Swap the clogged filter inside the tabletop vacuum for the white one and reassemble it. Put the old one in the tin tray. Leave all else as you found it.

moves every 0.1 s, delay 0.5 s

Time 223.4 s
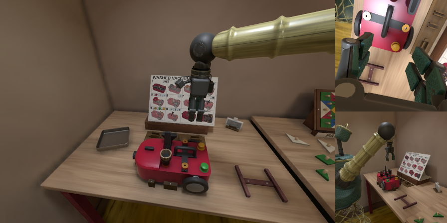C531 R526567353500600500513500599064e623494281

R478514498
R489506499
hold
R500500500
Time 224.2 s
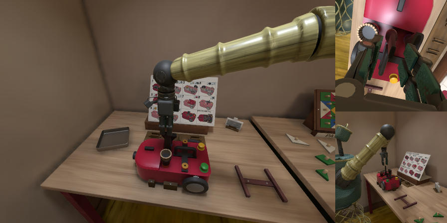C531 R499583351500600500513500599039e602494297

R505511502
R504515502
R501516501
R500515500501500500500e500506506
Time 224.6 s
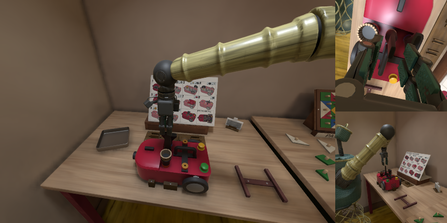C531 R499583351500600500512500599039e602494297

R500513499
R500508499
hold
hold
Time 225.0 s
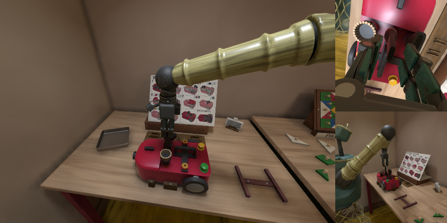C531 R501588352500600500512500599039e602495298

R500499500500500500469
hold
hold
hold
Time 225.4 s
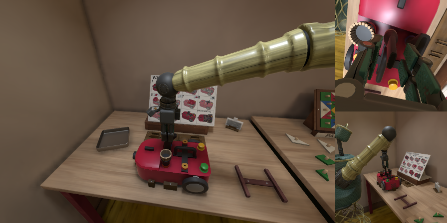C531 R501593352500600500512500599039e602497300

hold
hold
R500489500500500500497
R500476500
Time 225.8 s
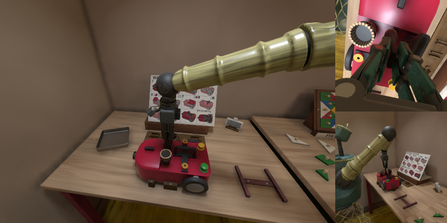C531 R501593352500600500512500599010e602497300

R502464501500500500497e504491488
R506457502500500500497e507492487
R517459508500500500497e513494485
R529468513500500500497e519499485
R540484517500500500497e525506489
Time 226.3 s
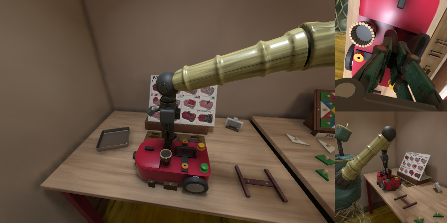C531 R501591352500600500512500599010e603496299

R547497520499500499497e528511492
R549502522499500499497e528514493
R547502522500500500497e526514492
R547501521501500500497e525513491
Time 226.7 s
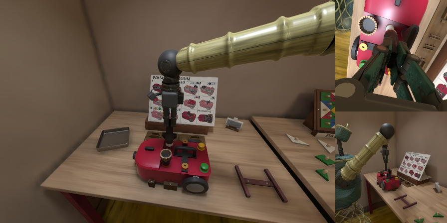C531 R505574353500600501512499599010e606493293

R548501520501500499497e523512492
R548502521500500499497e522513493
R547502522500500499497e520513494
R547501521500500499497e518513494
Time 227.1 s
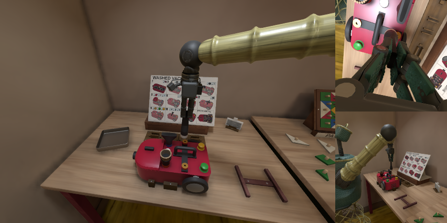C531 R524570362500600500512500599010e618497289

R548501521500501500497e517512494
R548501521500501500497e515512495
R547501521501500499500e514512496
R547501521501500499497e512512497
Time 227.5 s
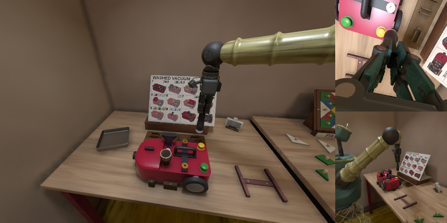C531 R548571372499600500512500599010e631504285

R547501522500500499497e510511499
R545501525500500499497e506511504
R541501530501500499497e501511509
R535501536501500499497e494510516
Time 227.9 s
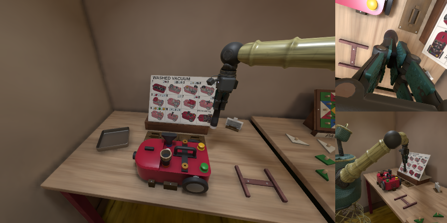C531 R569572381499600500513500599010e638510282

R529500541500500499497e487510524
R525501545500500499497e483513530
R523505545501500499497
R520517539501500500497
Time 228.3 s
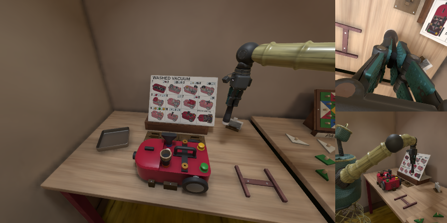C531 R587572390499600500513500599010e641514283

R516530531
R510542521501500499500e498522516
R504548512501500499497e504523510
R502551507501500499497e506522507
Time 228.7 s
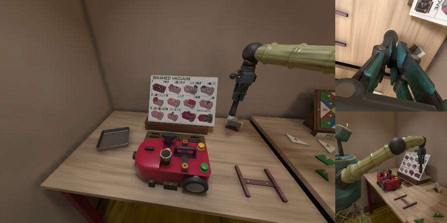C531 R604573410500600499513501599010e635521296

R502552506501500500497e506523507
R502552506501500500497e505523507
R502549506500500500497e503522506
R501539504e502518506
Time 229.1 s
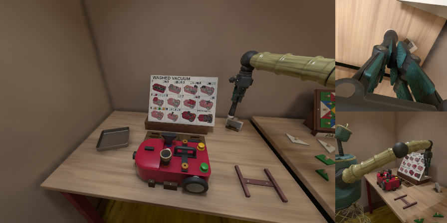C531 R610585421499600499513501599010e633528303

R500527502501500500497e502511503
R500514500e502506501
hold
R499499499500500500497
